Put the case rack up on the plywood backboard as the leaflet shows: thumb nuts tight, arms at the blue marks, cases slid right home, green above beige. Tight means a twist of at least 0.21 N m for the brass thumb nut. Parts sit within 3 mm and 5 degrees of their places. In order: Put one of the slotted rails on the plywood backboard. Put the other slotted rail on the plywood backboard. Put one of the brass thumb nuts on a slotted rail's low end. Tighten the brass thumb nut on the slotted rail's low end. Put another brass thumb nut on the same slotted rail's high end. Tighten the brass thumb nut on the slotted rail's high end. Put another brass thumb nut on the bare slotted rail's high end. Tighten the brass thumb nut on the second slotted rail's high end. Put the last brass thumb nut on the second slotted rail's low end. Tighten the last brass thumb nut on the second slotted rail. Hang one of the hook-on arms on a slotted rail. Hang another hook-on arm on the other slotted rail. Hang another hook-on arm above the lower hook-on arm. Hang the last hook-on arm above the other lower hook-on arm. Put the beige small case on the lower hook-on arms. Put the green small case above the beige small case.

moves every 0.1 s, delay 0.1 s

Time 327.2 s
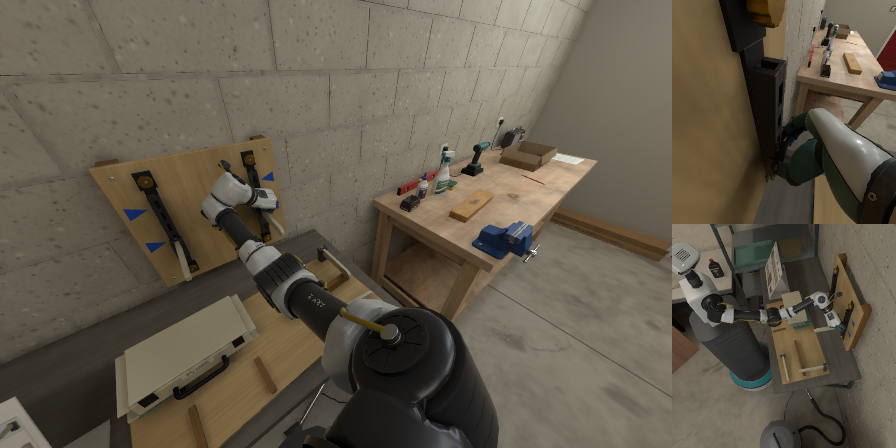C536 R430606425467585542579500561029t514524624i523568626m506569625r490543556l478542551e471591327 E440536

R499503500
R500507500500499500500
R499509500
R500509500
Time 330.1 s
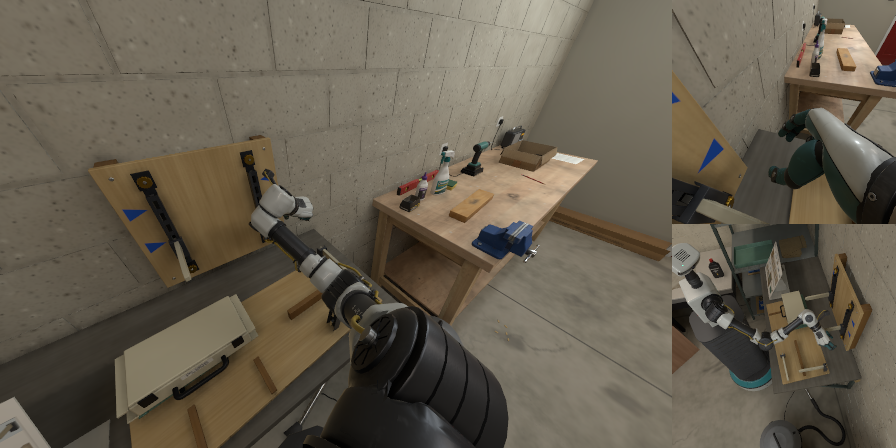C536 R462614423464581547580502560049t515515624i524579626m506579625r490540566l479539559e505608330 E440536

R540549491502499500500
R540548491502499500500
R538544492501499500500
R534539493
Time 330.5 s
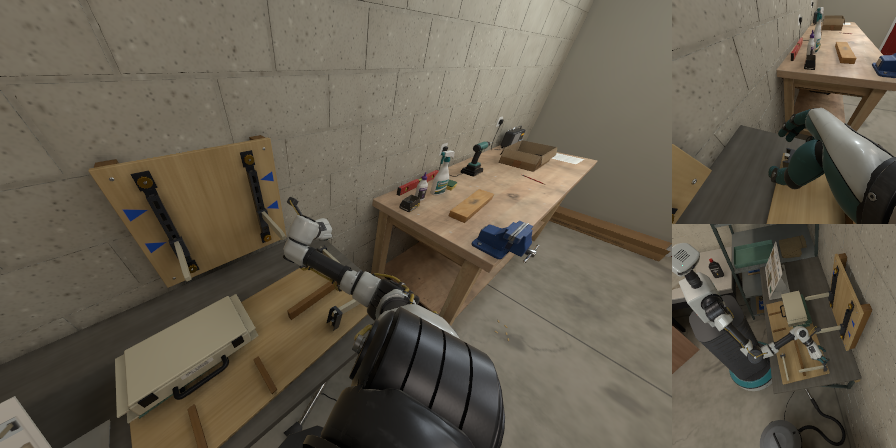C536 R478634420463579549580500561049t515515624i524579626m506579625r490540566l479539560e531611327 E440536

R528530494500499501500
R520522494
R511510496500499500500
hold
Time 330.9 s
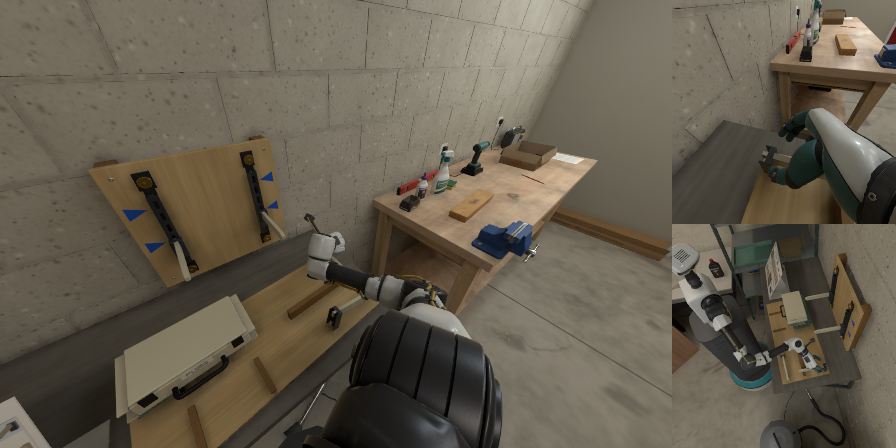C536 R489646418462579548579501561049t515515624i524579626m506579625r490540566l479539560e546607325 E440536

hold
hold
R499499499
R499500500
R495507504
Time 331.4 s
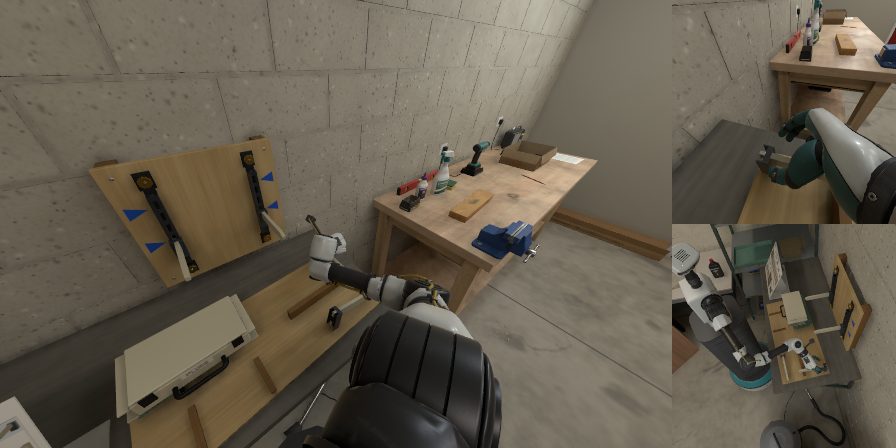C536 R489646418462579548579501562049t515515624i524579626m506579625r490540566l479539560e547607325 E440536

R491514509
R490516509
R491513508
R493511507
